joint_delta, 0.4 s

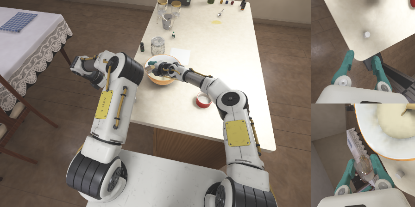R joints 4 88 62 56 144 -10 48, 653 170 167, 50 71 -50, -25 -43 -87, 33. L joints -8 67 -59 93 -96 -81 67, 480 345 155, 20 -42 -88, -61 -76 22, 42. Torso joints 840. Camera 14 17 819, 53 11 -84, 21 -98 0

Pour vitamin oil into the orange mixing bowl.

R521565618465460422504467 L500501500500500500500500
